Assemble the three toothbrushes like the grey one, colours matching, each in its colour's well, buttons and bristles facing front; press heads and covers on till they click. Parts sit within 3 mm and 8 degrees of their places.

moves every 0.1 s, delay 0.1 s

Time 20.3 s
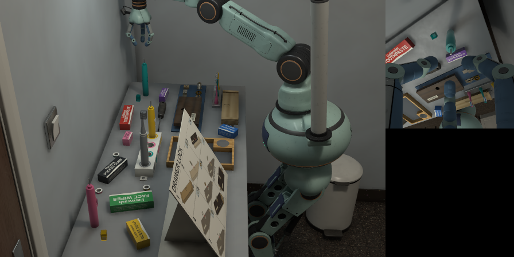C532 R441704764500600500582500557038t500473646i524514647m476514647e515654720

R500494499500457500500
R497495496500456500500
R498499495501456498500
R500504496502456498500
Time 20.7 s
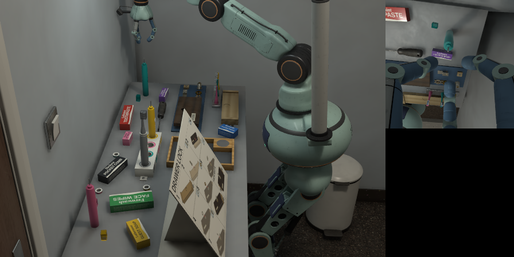C532 R441702764499600499524501597038t500473646i524514647m476514647e516652720

R502505499501456498500
R503504500500457499500
R501506500500457500500
R501506500500457500500
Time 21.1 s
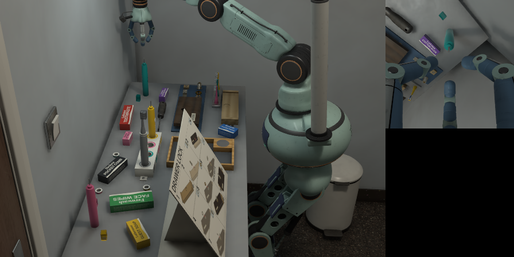C532 R442705764500600500460500591038t500473646i524514647m476514647e516651720

R501506500500458500500
R501506500500458500500
R501505500500457500500
R500505500500457500500
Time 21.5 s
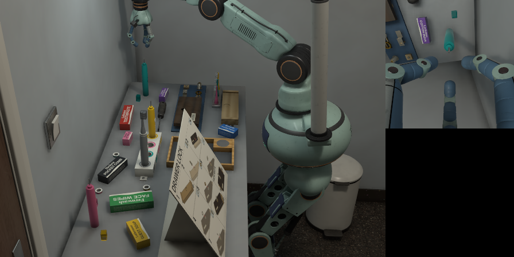C532 R443707764500600500412500548038t500473646i524514647m476514647e516650719

R500505500500458500500
R500506500500458500500
R501506500500458500500
R501506500499457500500
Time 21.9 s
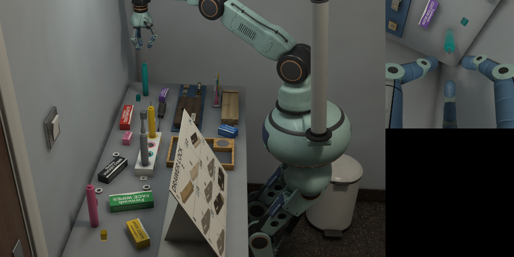C532 R443709764500600500401500486038t500473646i524514647m476514647e517650719

R500505500499458501500
R500506500500457501500
R500505500500458500500
R500505499500457500500
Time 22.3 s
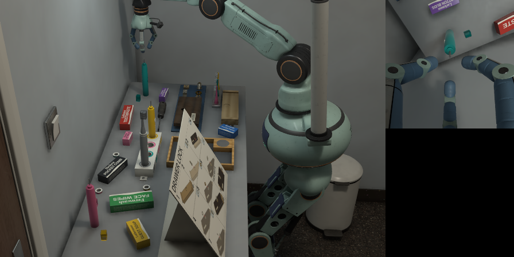C532 R443712764500600500429500429038t500473646i524514647m476514647e517650719

R500506500500457500500
R501506500500458500500
R501507500500458500500
R500506500500458501500
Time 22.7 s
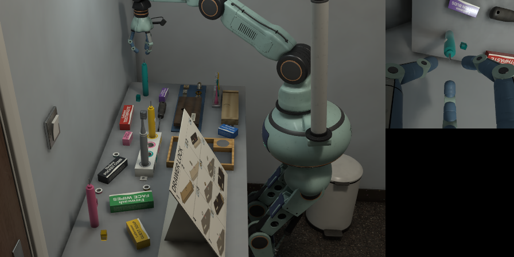C532 R443715764500600500486500401038t500473646i524513647m476514647e517650719

R500507500500458501500
R500507500500459500500
R500508500500464500500
R500512500500469500500
